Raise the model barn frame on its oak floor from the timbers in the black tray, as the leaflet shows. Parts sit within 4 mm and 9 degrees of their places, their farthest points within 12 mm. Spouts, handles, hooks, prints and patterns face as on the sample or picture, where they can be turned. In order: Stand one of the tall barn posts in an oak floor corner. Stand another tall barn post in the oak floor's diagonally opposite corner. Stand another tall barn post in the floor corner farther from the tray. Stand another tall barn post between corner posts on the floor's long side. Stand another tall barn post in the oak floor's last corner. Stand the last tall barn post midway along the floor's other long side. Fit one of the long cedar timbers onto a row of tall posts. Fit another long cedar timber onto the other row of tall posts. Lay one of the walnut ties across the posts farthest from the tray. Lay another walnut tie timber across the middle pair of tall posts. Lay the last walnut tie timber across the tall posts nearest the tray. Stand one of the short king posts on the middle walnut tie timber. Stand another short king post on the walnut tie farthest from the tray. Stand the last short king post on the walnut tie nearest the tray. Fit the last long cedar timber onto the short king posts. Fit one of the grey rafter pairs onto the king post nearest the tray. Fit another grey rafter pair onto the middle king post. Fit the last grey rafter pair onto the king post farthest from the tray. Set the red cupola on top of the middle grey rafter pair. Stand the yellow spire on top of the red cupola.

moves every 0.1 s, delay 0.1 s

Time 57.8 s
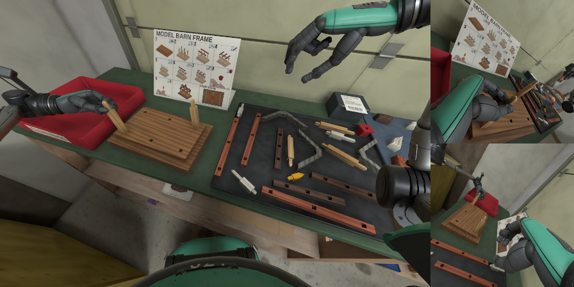C551 R545536325469594515415466541026t515526625i523568625m506567625r490540566l478539560e598570272 L413574339589523460460497408007t524462626i523442627m505437628r490460566l479461560e386558259

hold
hold
L498522500
hold
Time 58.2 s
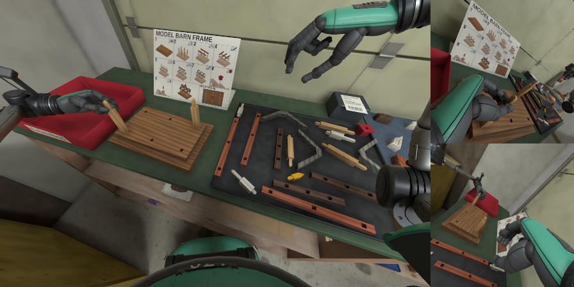C551 R545536325469594515415466541026t515526625i523568625m506567625r490540566l478539560e597570272 L413574339589523461460497408007t524461626i524441627m505436628r490460566l479461560e386558258

hold
Rt500498499i500502500m500502500 L498511500498500502500t489499499i498507498m500509497e497498496
Rt500495499i500505500m500505500 L498502500499500501500t494500500i499503499m500504499
L498501500t501500500i500499500m500499500
Lt501499500i500497500m500498500
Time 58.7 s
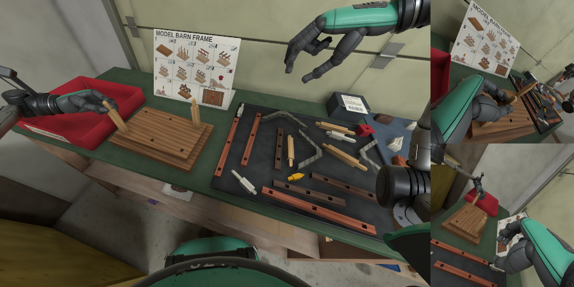C551 R545536325469594515415466541030t515525624i523569625m506569625r490540566l478539560e598569271 L414574338589523460460497408009t523463626i523442627m504437628r490460566l479461560e385557257

Lt500500499i500497500m500497499
L500501499t499502500i499497500
Lt498506499i499495499m500496499
R500500501501500500500 Lt495511499i499491498m501493498
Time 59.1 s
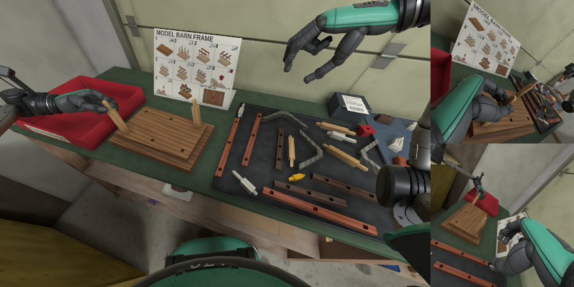C552 R545535325469594514415466541036t515522624i523572625m506572625r490540566l478539560e598569271 L413574338589523461460497408013t524463625i524438627m504433628r490460566l479461560e385557256

R502498504506499500500 L496498502t494510499i500491498m501494498
R504498507512497500500 L491491504501500500500t494506500i501495499m501499499
R505506509515496498500 L488483505504501503500t496502500i501500500m501504499
R505518509514496496500 L487476505508502506500t497500500i501503501m501505500
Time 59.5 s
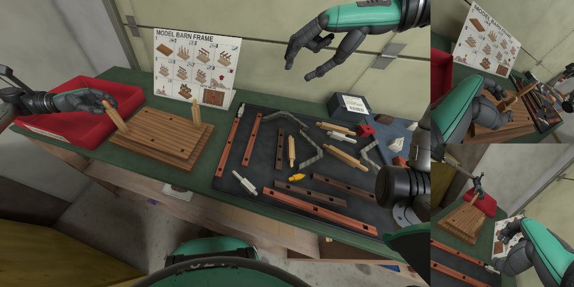C552 R546535327469593522414463536036t515521624i523572625m506572625r490540566l478539560e598570270 L412573338589523461460497408031t518474625i523429625m505427626r490460566l479461560e386556257

R501535507509497492500 L492471503514503511500i500503500
R498549504503498490500 L498468500519504514500m500502500
R496556501499499489500 L502466497521505516500
R498556500498500489500 L502464496522505517500
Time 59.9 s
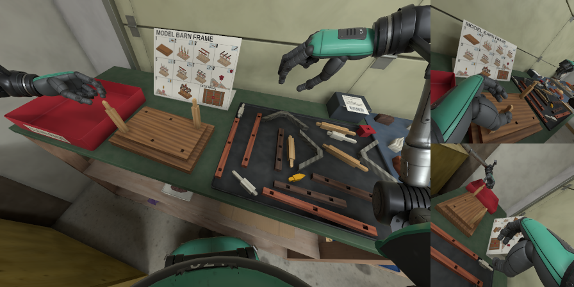C552 R547547330477592532410468528036t515521624i523572625m506572625r490540566l478539560e598577264 L408562340583542463456507410027t515474625i524432625m506432626r490460566l479461560e384550258

R503556497498500488500e501515475 L503465496522505517500
R510554494498500489500 L503467496522505517500e490483490
R518551489498500490500 L503470496522505517500
R525547486498500490500 L502472496522505517500
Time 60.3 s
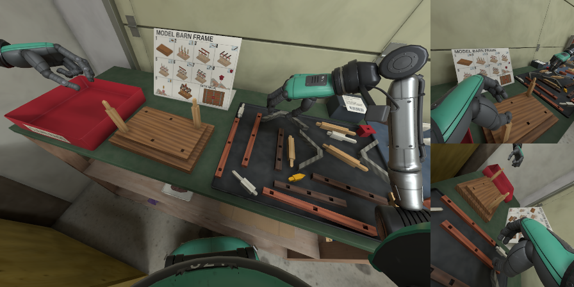C552 R548570329492595530406483528036t515521624i523572625m506572625r490540566l478539560e598583253 L409549339567570475446522419026t515474625i524432625m506432626r490460566l479461560e380544255

R531544482497500491500 L503476496522505516500
R533539481497500492500 L503478495522505516500
R530529484498500494500 L503481495522505517500
R523519488499500495500 L503485495521504516500
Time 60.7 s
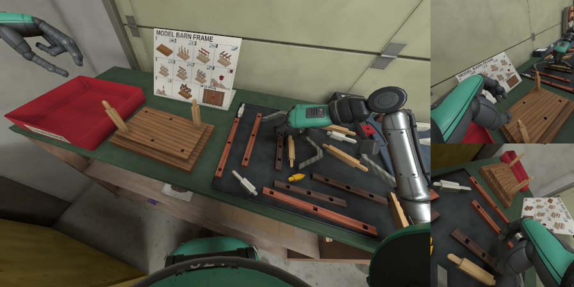C552 R560589322503596527404495528036t515521624i523572625m506572625r490540566l478539560e601586237 L409540338547588496434532432026t515474625i524432625m506432626r490460566l479461560e377540250

R513510493 L503490496517504513500
L501496497512503510500
L500499499507502505500
hold
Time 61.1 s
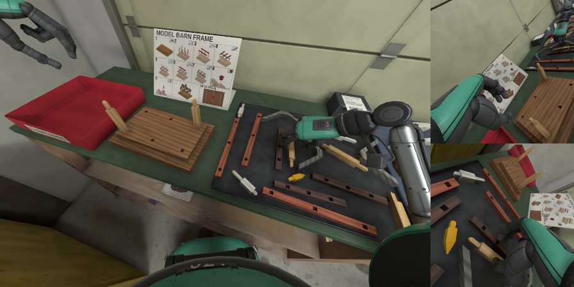C552 R567594319507596526404500528036t515521624i523572625m506572625r490540566l478539560e602586231 L409536337529594517424533444026t515474625i524432625m506432626r490460566l479461560e375538246

hold
hold
R501505498t501501500l500500499
R503510497t501507499i500498500m500497499r500500498
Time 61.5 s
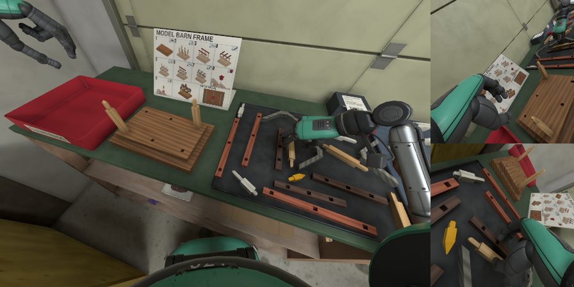C552 R567594319508596526404500528036t515521624i523572625m506572625r490540566l478539560e602586231 L409536337528594519423534446026t515474625i524432625m506432626r490460566l479461560e375538245

R503514497499500500500t500501500i500501500m500499500r500500499
R503515497t500507499i500497499m500496499r500500498l501500499
R501515498t500497501i500499500m500501501r500500501l501500500
R501513499t500502500m500499500r500500501e494505494
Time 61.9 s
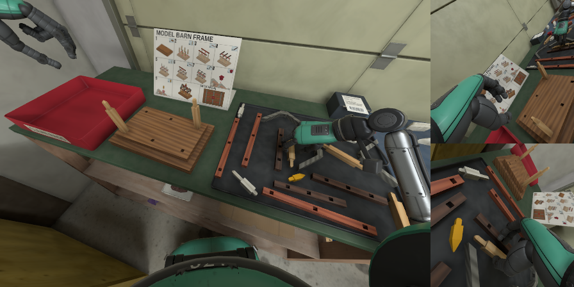C552 R568599318508597525404500528031t515525623i523572625m506570625r490540565l478539559e601587228 L409536337528594519423534446026t515474625i524432625m506432626r490460566l479461560e375538245

R500510500t500496501m500502501
R500507500
R500504500
hold
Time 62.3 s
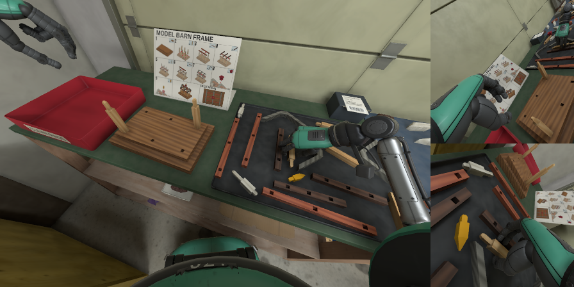C552 R568604318508597525404500528032t515524624i523571625m506571625r490540566l479539559e599588227 L409536337528594519423534446026t515474625i524432625m506432626r490460566l479461560e375538245

hold
hold
Rt501512501i498495501m498493500
Rt501511501m497494501
Rt501512500i498495500m498493500
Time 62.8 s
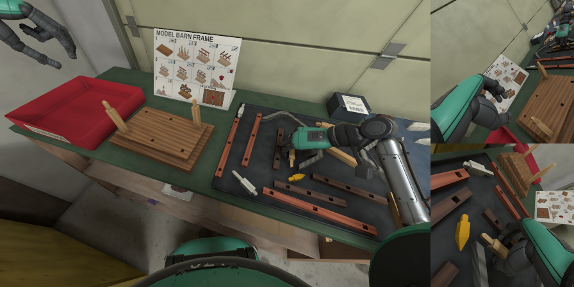C552 R568604318508597525404500528031t515524625i523570625m506570626r490540566l479539559e599588226 L409536337528594519423534446026t515474625i524432625m506432626r490460566l479461560e375538245

Rt501509499i499494500m500493499
Rt501510498i500494500m501492498
Rt501517496m501492499
Rt501523493i500494500
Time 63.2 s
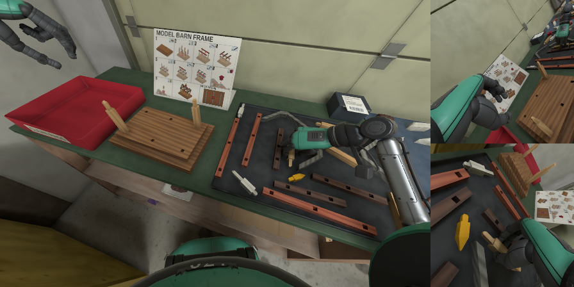C552 R568604318508597525404500528016t516533626i521565626m504564626r490540566l479539559e599588226 L409536337528594519423534446026t515474625i524432625m506432626r490460566l479461560e375538245

Rt500524492i500493499
Rt499523492
Rt498522492
hold
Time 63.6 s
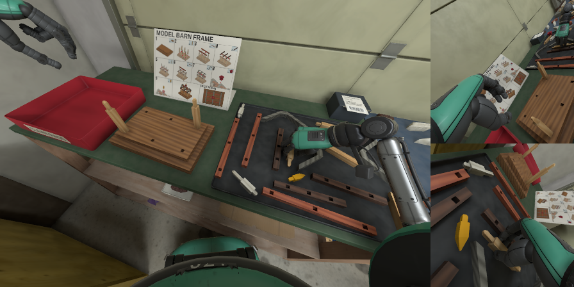C552 R568604318508596525404500528015t516537625i522567628m504565628r490540566l479539559e599588227 L409536337528594519423534446026t515474625i524432625m506432626r490460566l479461560e375539245

hold
R500494500
R500486500
R500477500
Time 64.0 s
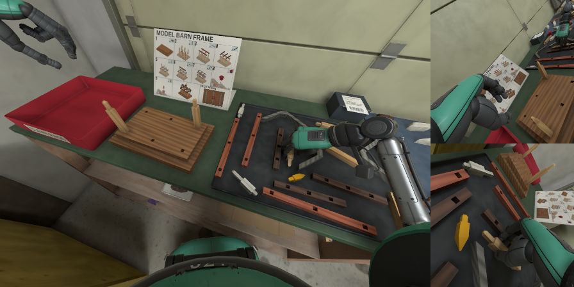C552 R568603318508597525404500528015t515537625i522567628m504567628r490540566l479539559e600588227 L409536337528594519423534446026t515474625i524432625m506432626r490460566l479461560e375538245

R499471500500501500500
R495462503500504501500
R491455507499508502500
R483451511498512504500
